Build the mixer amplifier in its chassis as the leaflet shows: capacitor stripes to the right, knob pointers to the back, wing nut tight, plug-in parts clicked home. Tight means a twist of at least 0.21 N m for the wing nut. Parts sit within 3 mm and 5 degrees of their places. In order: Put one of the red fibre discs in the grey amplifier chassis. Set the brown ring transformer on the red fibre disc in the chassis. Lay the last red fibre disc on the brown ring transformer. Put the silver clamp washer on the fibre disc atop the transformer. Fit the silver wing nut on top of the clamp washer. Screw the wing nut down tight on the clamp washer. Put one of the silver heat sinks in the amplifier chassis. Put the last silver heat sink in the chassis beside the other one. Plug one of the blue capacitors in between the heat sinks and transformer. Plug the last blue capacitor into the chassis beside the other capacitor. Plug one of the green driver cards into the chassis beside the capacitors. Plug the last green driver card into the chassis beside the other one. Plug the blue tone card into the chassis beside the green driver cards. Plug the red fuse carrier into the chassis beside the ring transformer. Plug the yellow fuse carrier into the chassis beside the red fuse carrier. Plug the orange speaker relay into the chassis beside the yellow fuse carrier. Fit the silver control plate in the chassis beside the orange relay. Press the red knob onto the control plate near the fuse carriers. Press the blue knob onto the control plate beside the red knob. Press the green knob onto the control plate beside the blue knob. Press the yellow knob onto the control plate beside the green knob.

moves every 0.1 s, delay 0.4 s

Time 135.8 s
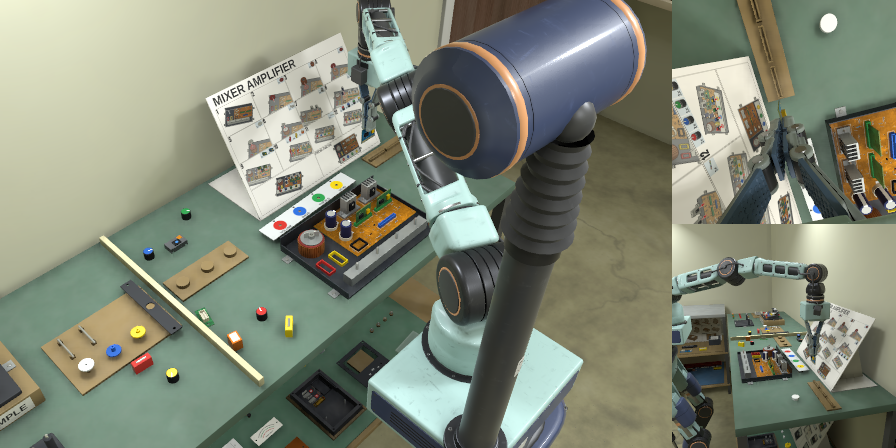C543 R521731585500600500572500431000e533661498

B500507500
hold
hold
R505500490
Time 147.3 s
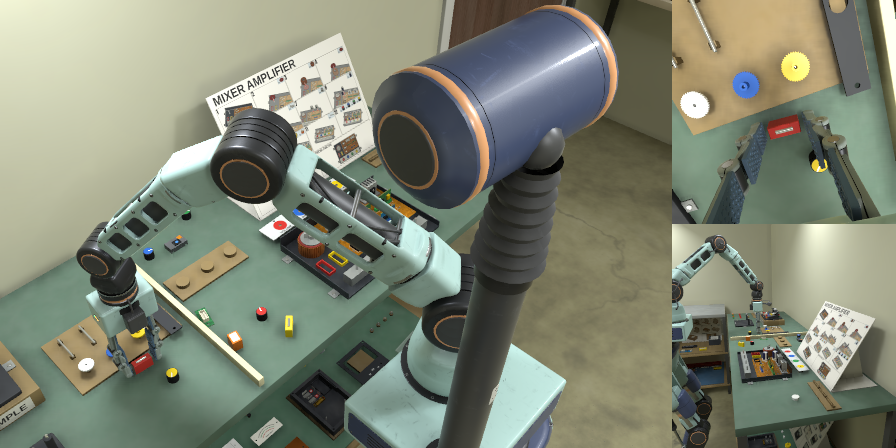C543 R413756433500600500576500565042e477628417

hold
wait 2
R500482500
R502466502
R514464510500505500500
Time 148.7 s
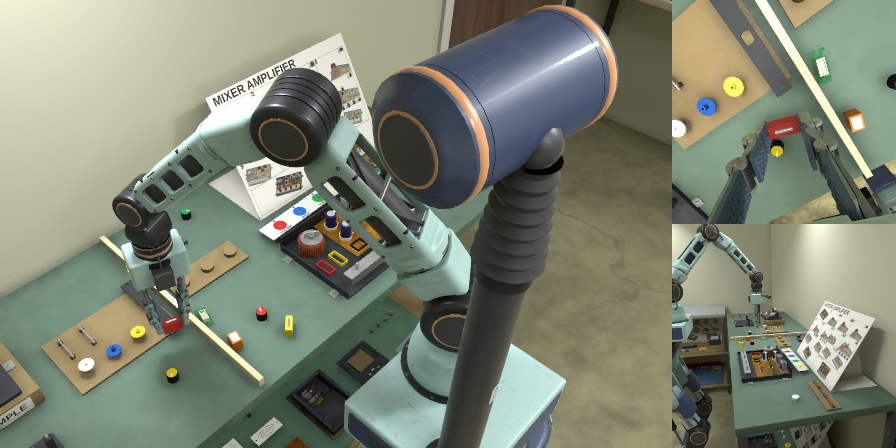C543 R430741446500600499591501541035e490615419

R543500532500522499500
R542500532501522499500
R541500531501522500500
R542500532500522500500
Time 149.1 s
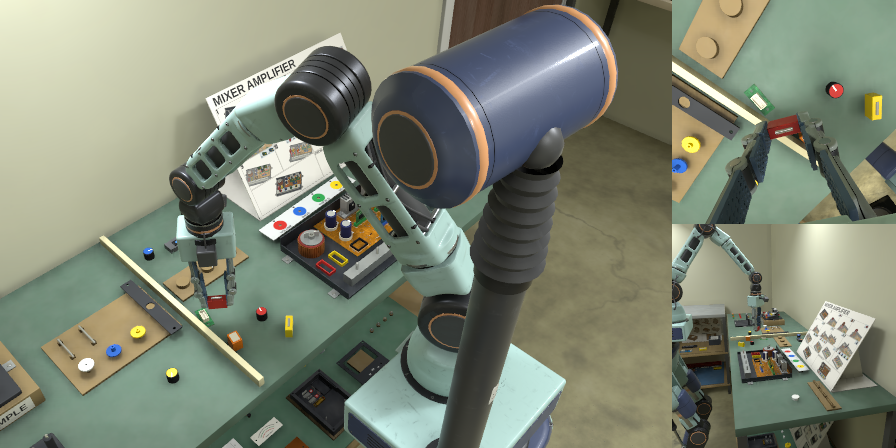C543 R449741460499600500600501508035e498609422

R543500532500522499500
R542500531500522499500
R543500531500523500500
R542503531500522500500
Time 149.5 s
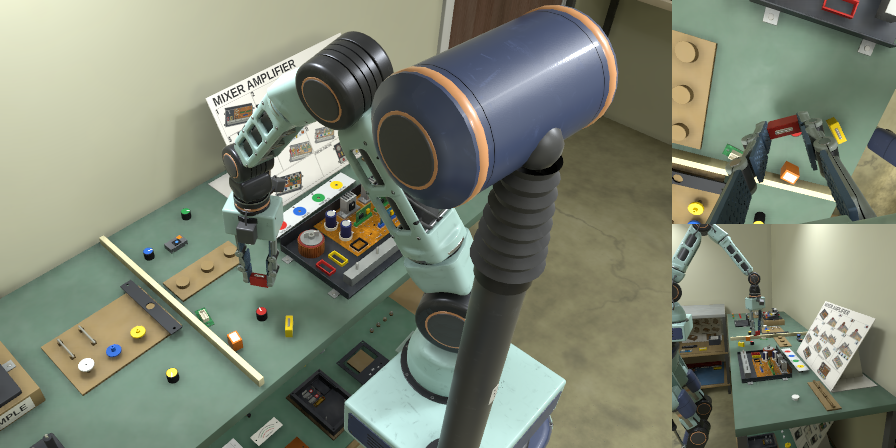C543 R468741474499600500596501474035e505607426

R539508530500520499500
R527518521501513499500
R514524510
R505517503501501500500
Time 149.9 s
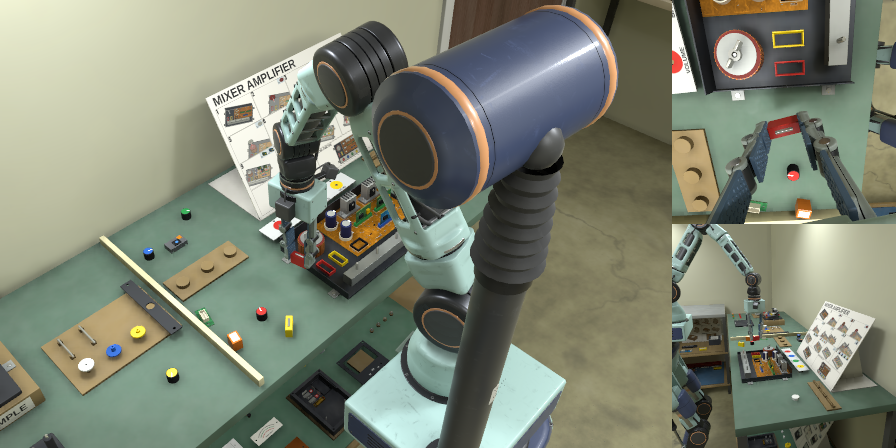C543 R487741487499600499582501442035e509606432

R501506501
R500500500
hold
R500501500
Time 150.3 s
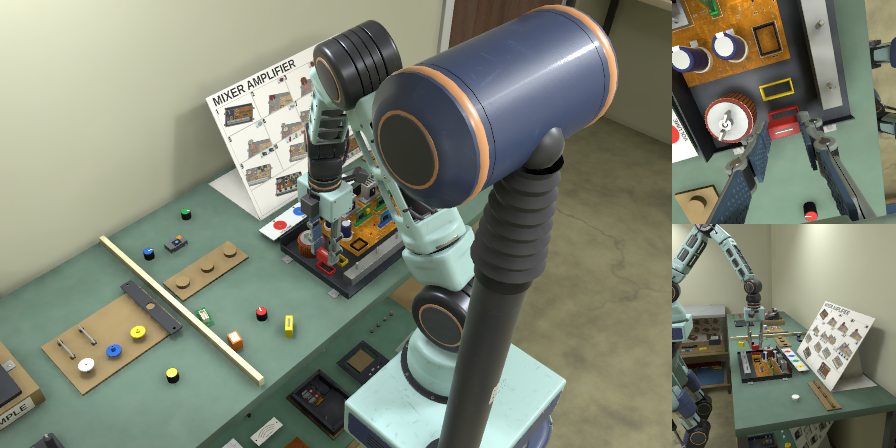C543 R497749495500600500571500430035e509610441

R500504500500499499500
R501508500
R500510500
R500508500
R500507500
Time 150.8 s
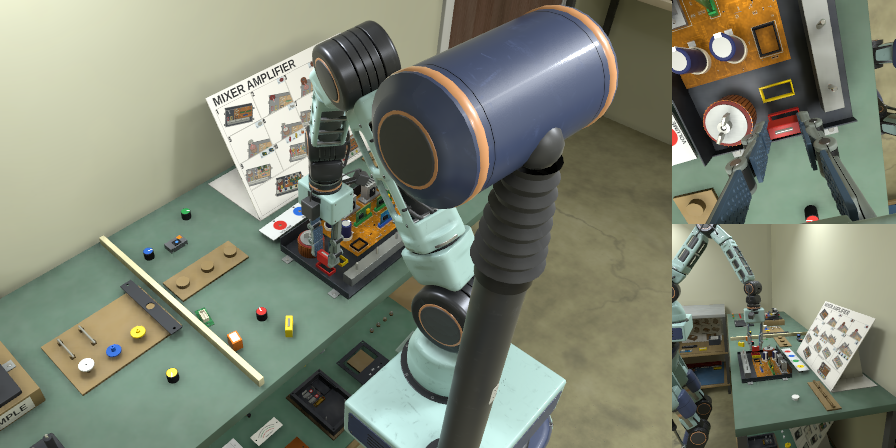C543 R497750495500600500571500430035e508611442

R500509500
R500511500
R500512500
R500510500
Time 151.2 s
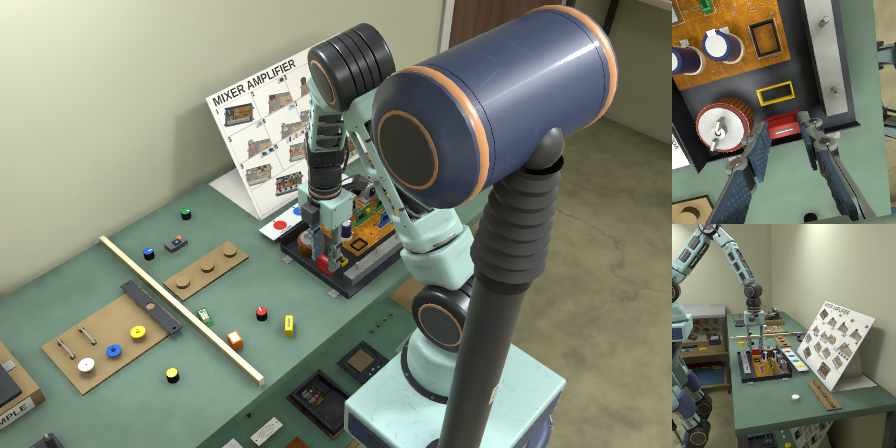C543 R497753495500600500572500430035e507613444

hold
hold
R500504500
R500500500
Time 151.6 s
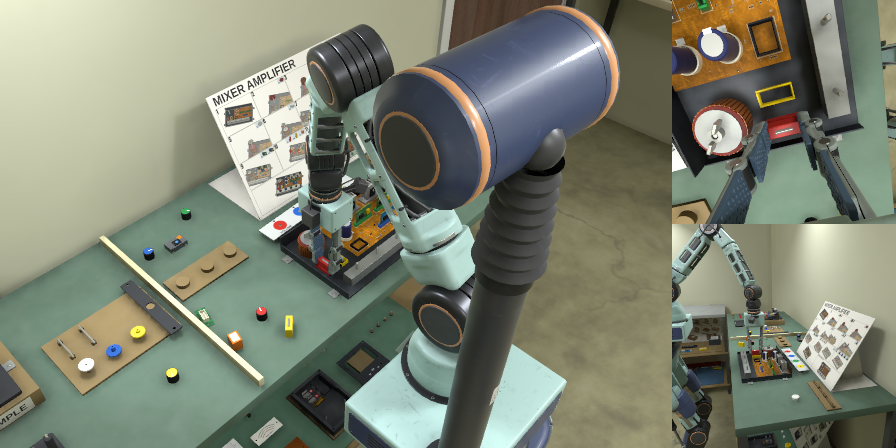C543 R497755495500600500572500430035e506614445

R500499500
hold
hold
R500499500500500500510
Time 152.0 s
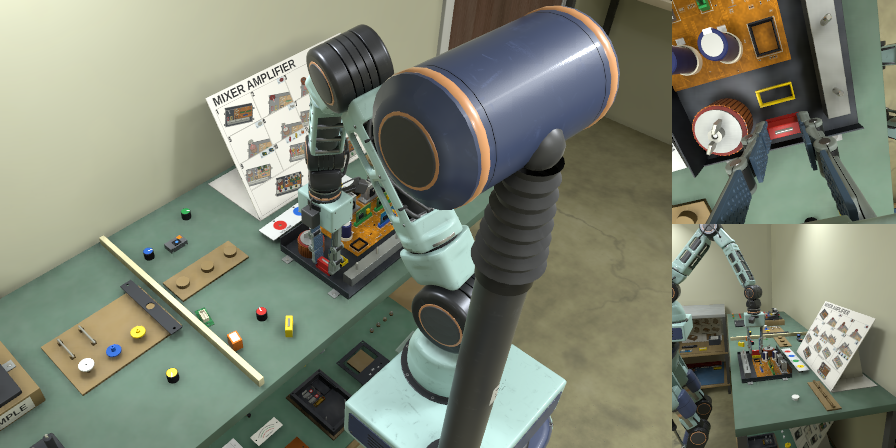C543 R497755495500600500572500430035e506614445

R500499500500500500506
hold
hold
hold
hold
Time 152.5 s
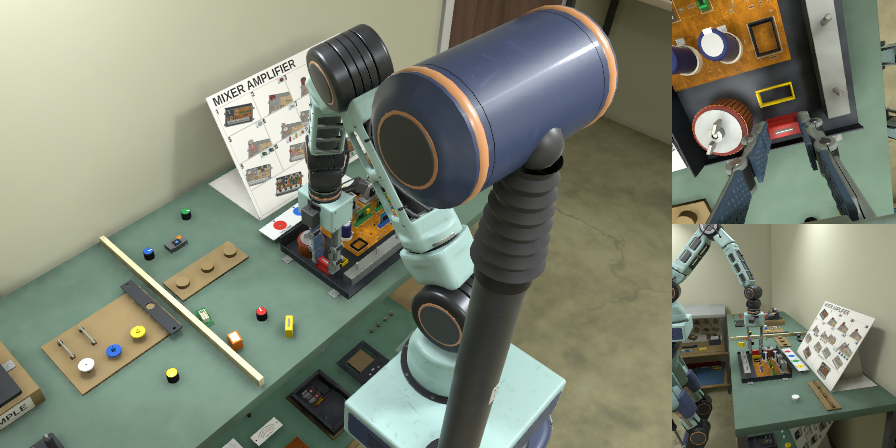C543 R497755495500600500572500430037e506613445

R500484500
R499469496500499500487
R493470482501491500500
R486482468500483500500
R482492460499477500500
R481498457499475500500
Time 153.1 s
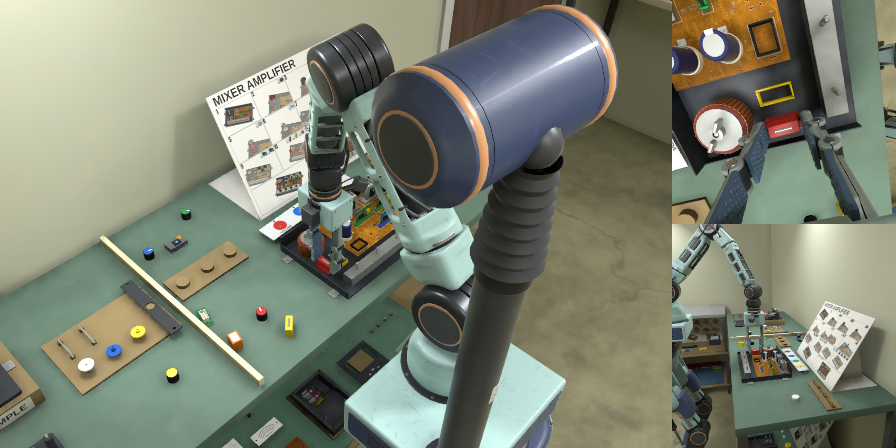C543 R497752495500600500572500430041e507612443

R481500457500474500500
R481500456500474499500
R481501457499474500500
R482505459499475500500
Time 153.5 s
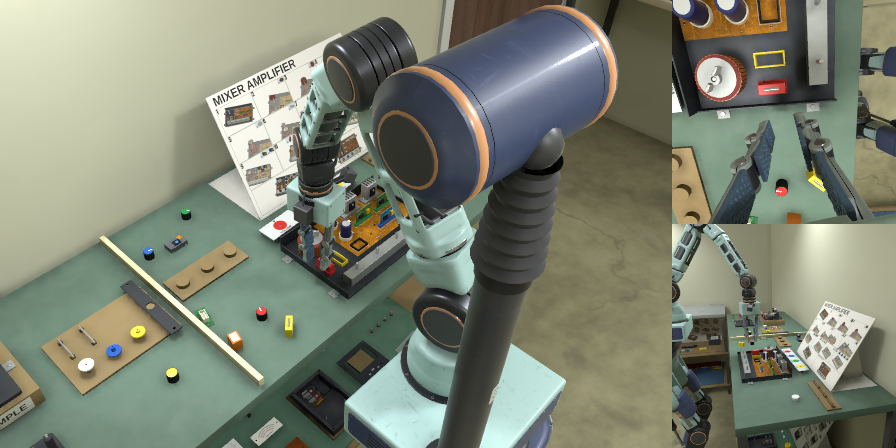C543 R492743483500600500586500448028e513604432

R487514472499484500500
R493521484499493500500
R497516494
hold
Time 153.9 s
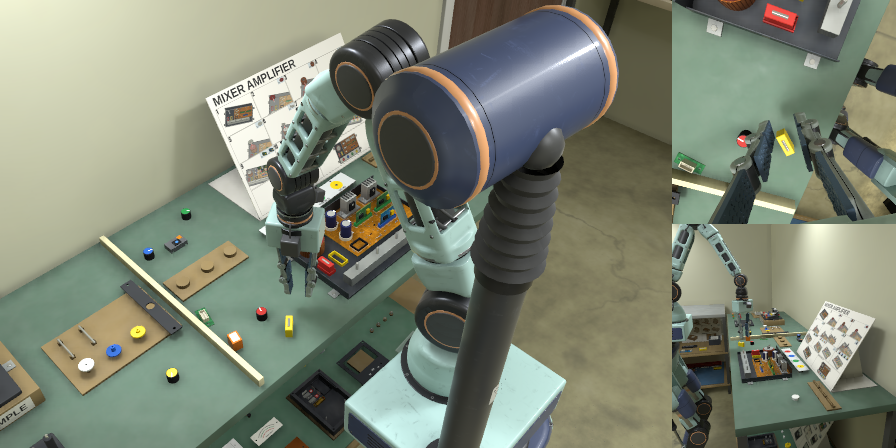C543 R483743462500600501600500491028e515601422

hold
hold
R500507500
R500513500
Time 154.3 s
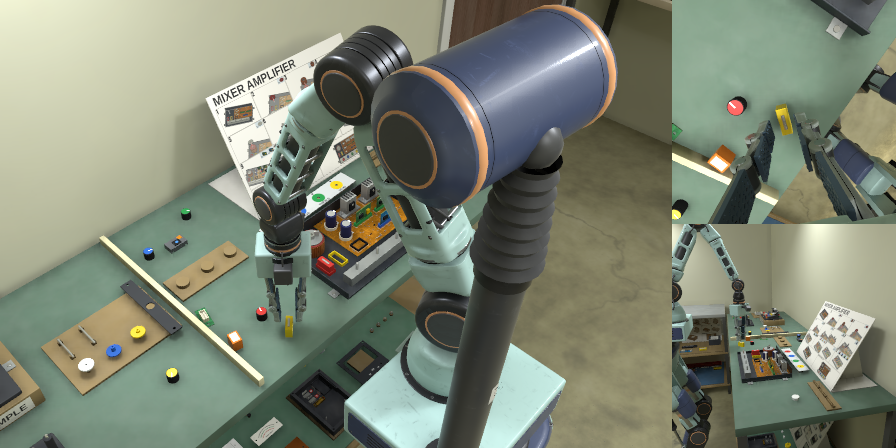C543 R480750455501600500600499502028e510603423

R500516500
R500514500
R501508500
hold
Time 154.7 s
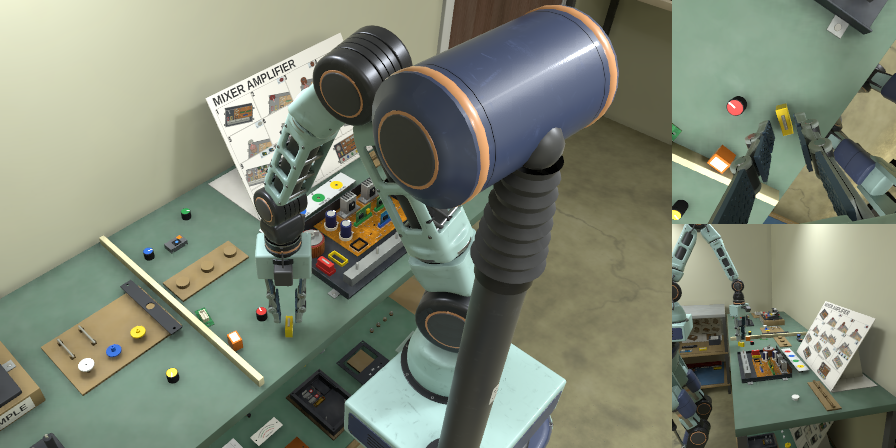C543 R480751455500600500600500502028e509604424

R500500499
R500500499500500500472
R500500500
hold
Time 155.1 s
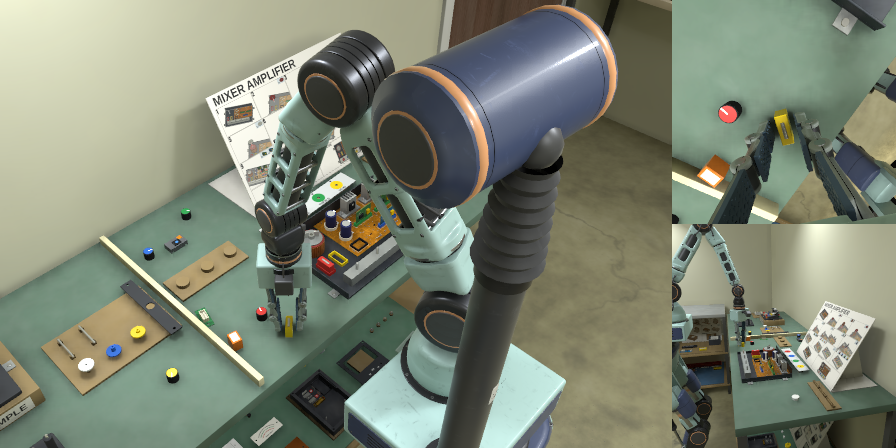C543 R480757455500600500600500501028e505607428

hold
hold
hold
hold
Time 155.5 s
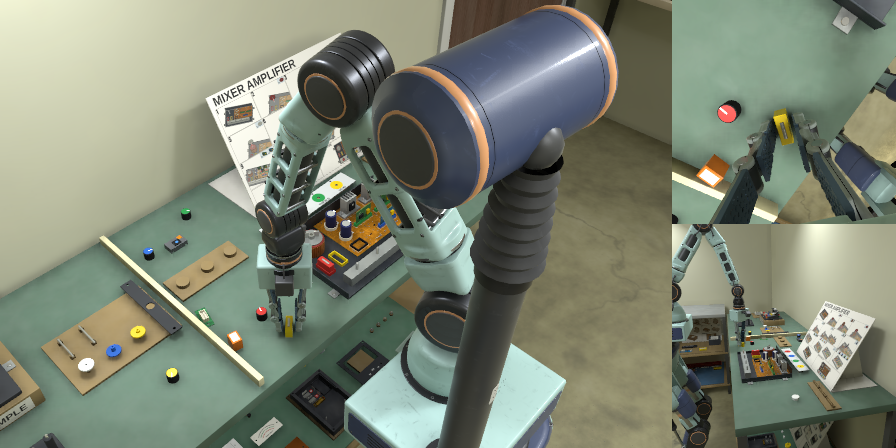C543 R480757455500600500600500501019e505607428

hold
R500484500
R501468502
R506464511500496500500
R512470524500490500500
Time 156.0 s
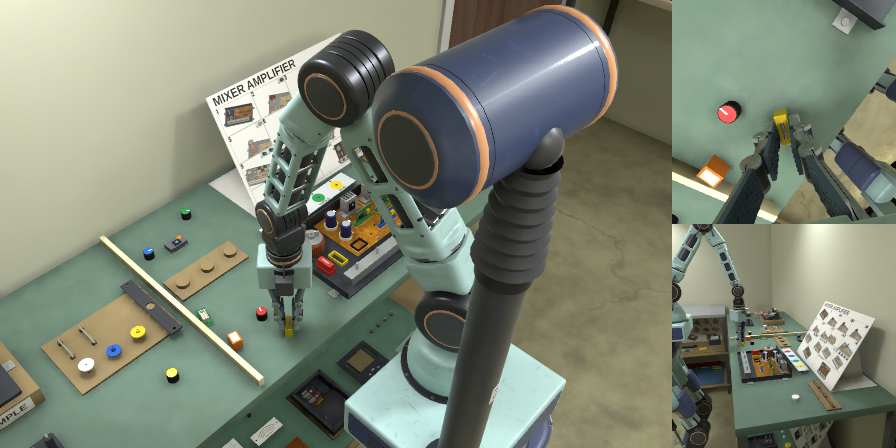C543 R480756455500600500600500501013e505607428

R517483536500484499500
R521495542500480499500
R522501544500478499500
R523501546500477500500
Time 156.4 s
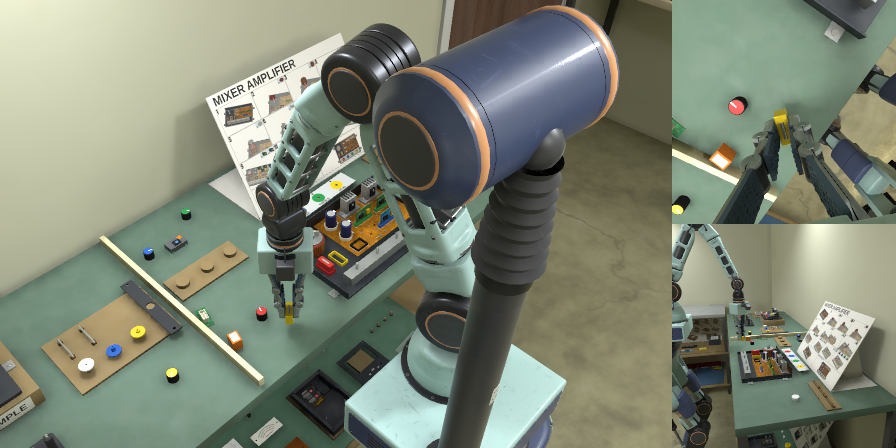C543 R481746457500600500600500504013e514602423

R524500545500477500500
R523501545501477500500
R522504543501477499500
R520509541501479499500
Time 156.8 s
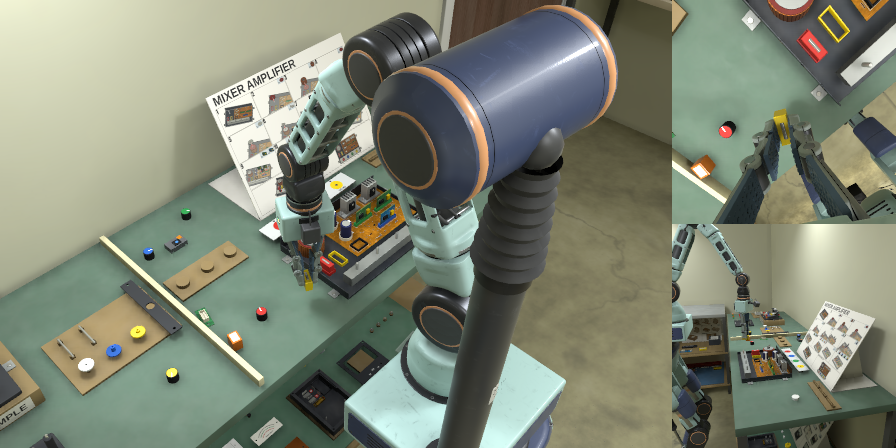C543 R490741474500600499595500532013e519601430

R513518528501488500500
R507524513501496500500e493513520
R502517504e492508510
Re497502502
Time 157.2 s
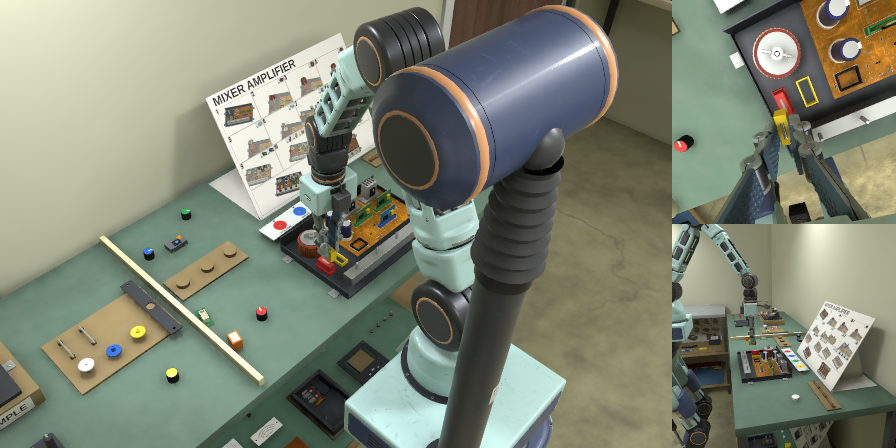C543 R500742494500600499577501563013e522605442

hold
hold
R500504500500500501500
R500508500
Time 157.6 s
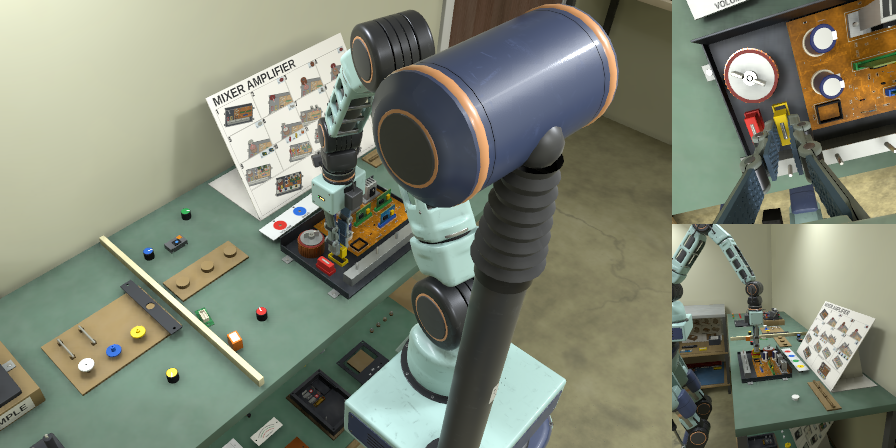C543 R504750502500600500570500571013e520611451

R500509500
R500508500
R500508500
R500509500
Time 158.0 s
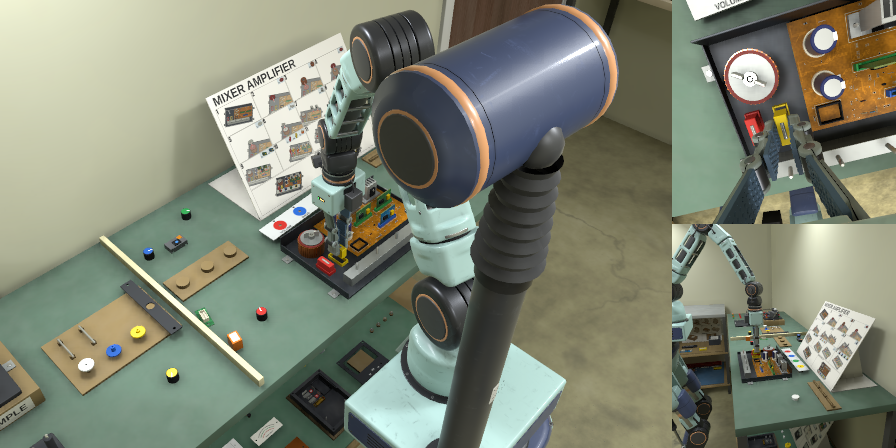C543 R504751502500600500570500571013e520611452

R500511500
R500512500
R500509500
R500509500
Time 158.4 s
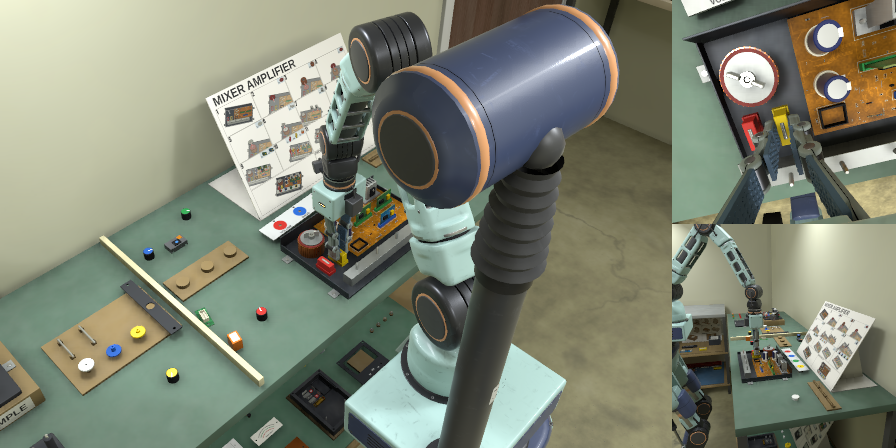C543 R504754502499600500570500571013e520612454

hold
hold
R500504500
R500500500
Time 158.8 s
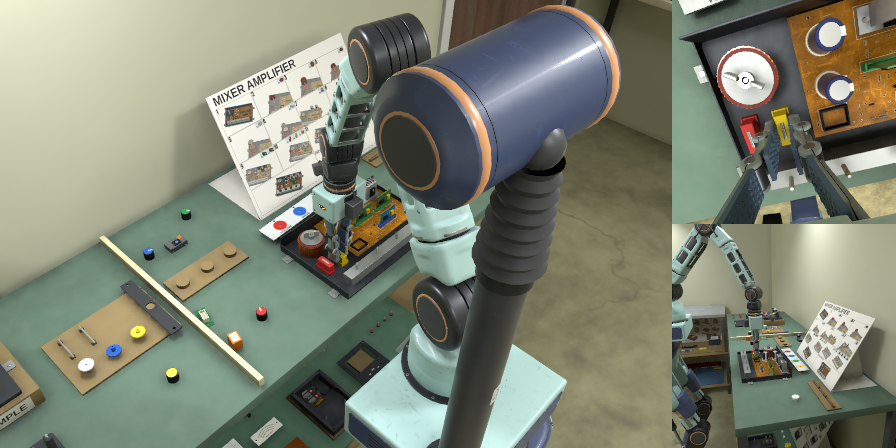C543 R504755502499600500570500571013e519613455

R500499500
hold
hold
R500499500500499500510
R500499500500499500505
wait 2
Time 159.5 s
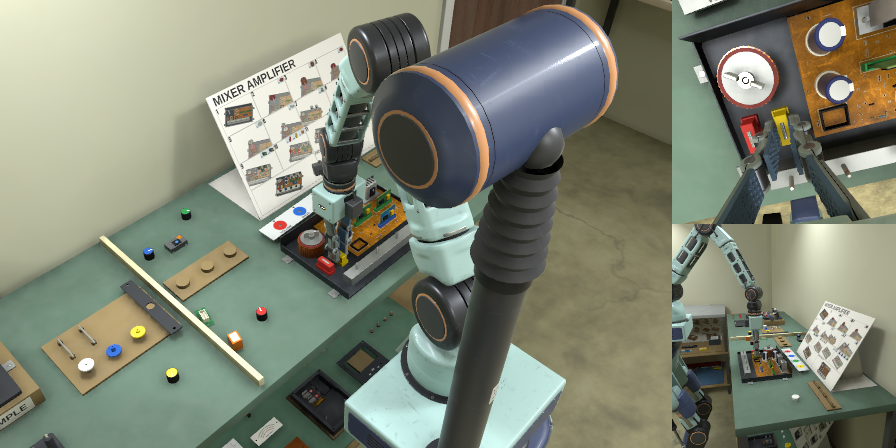C543 R504755502500600500570500571013e520613454

hold
hold
R499482499
R497467496500499500528
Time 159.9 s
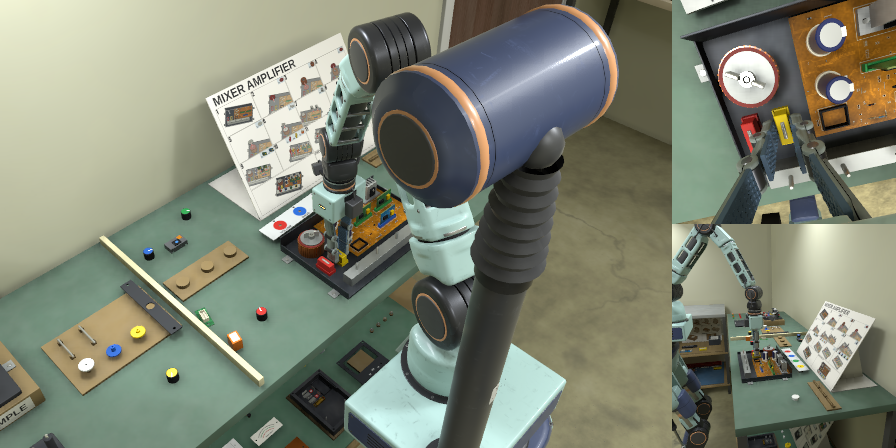C543 R504755502500600500569500572018e520613454

R487470485500490500500
R477483473499480500500
R471494467499475499500
R470498465500473500500
R470500465500472500500
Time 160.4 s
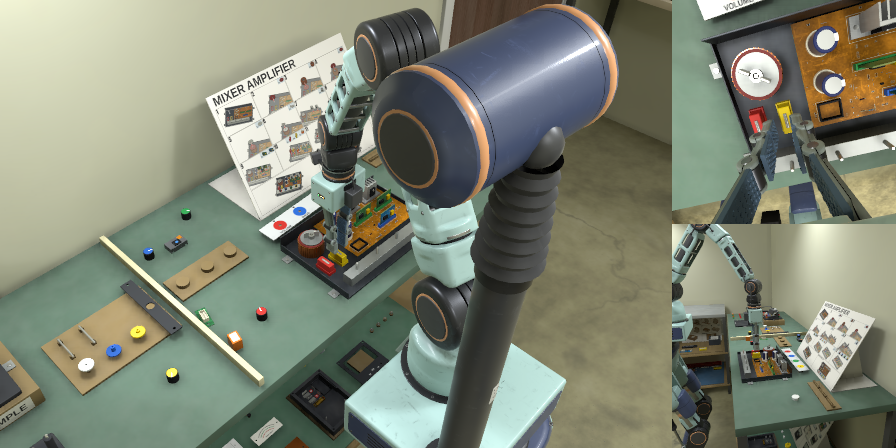C543 R503746500499600500567500574020e522609449

R470500465500472500500
R470500466500473500500
R470500465499472500500
R469500465499472500500
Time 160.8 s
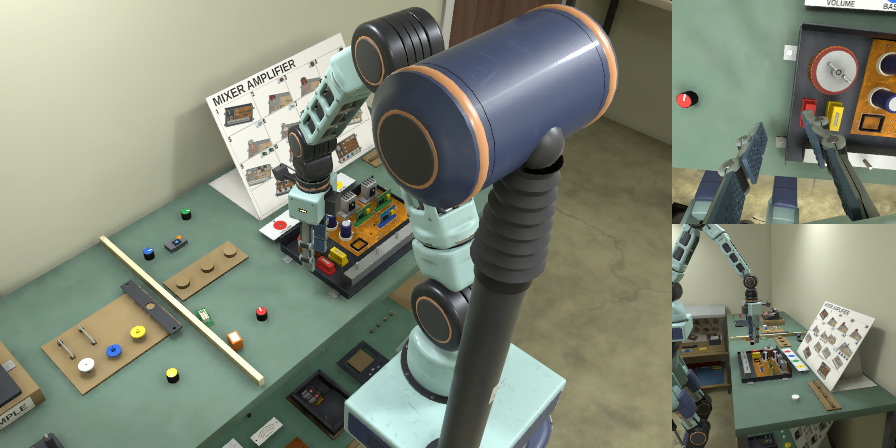C543 R488743484500600500529500596046e521604439

R470501466500473500500
R469501465500472500500
R469500465499472500500
R471500467499473500500
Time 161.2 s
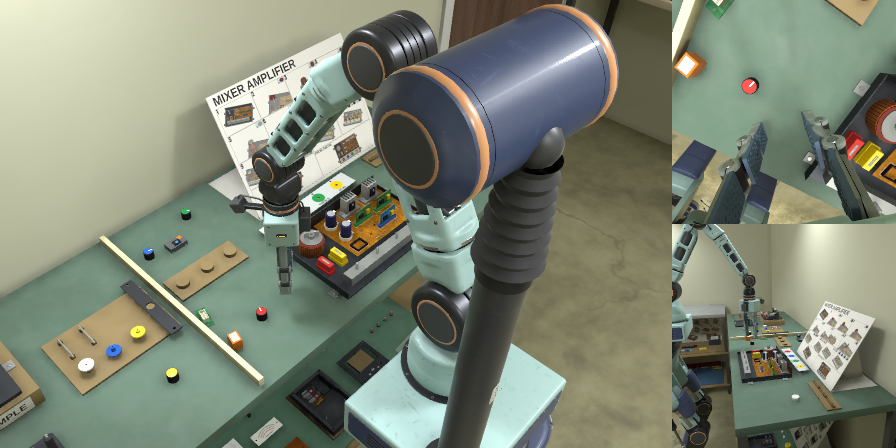C543 R477743471500600500492500600046e518604436

R472502468500474501500
R477511474500481501500
R486519483499490500500
R494515493499496500500
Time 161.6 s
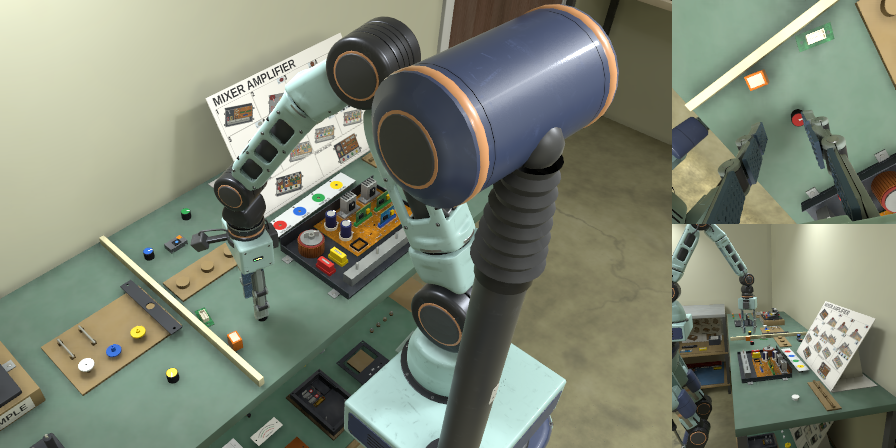C543 R463743455501600500451500587046e513604433

R498505498
hold
hold
R500507501
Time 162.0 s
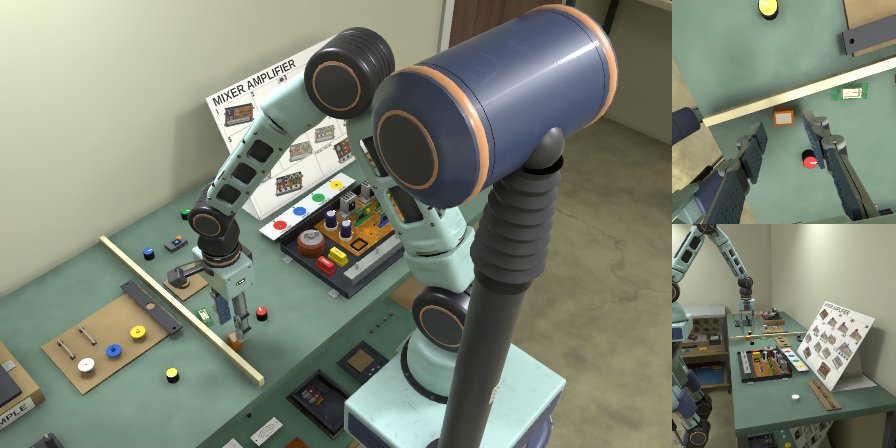C543 R455749446501600500431501572046e505608433

R501515501
R501517501
R501515500
R500509499
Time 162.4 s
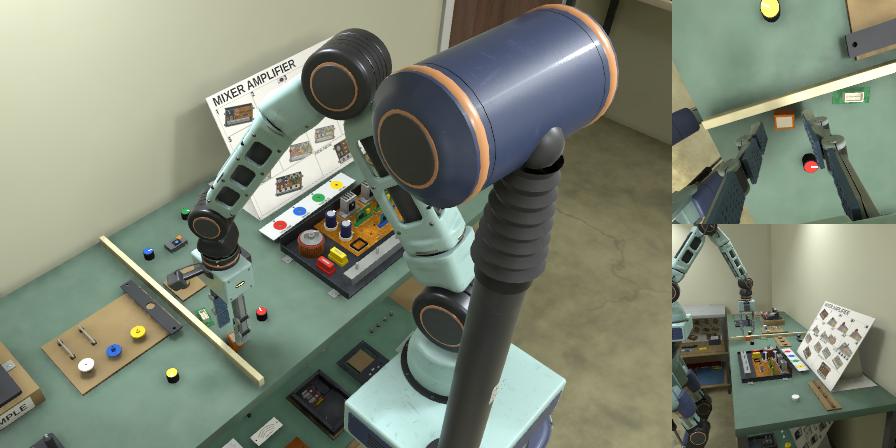C543 R455749446500600500431500572046e505608433

hold
hold
R500499501501500501460
R500500501500500500460
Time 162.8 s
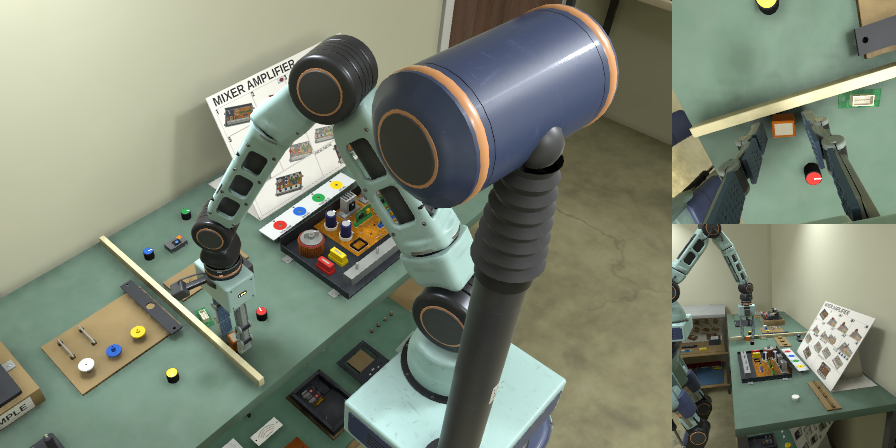C543 R455756446501600500431501573046e501611435

R501500500500500500460
R500500500500500500461
hold
hold
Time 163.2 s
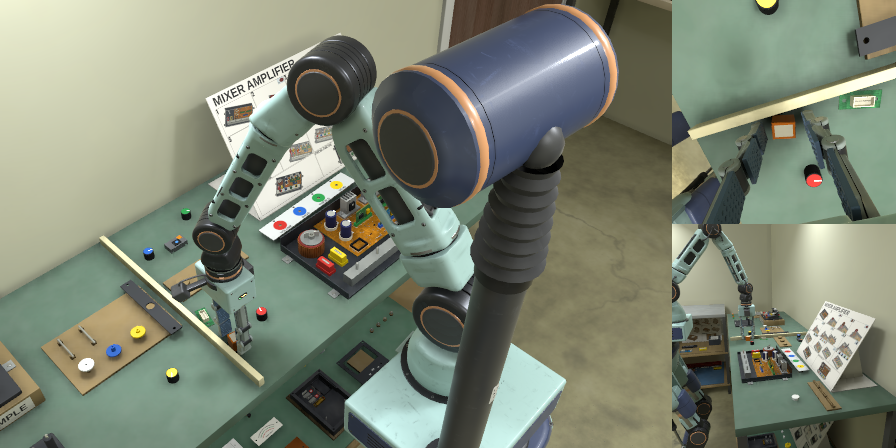C543 R455756446500600500431500573043e501612435

hold
hold
hold
R500484500
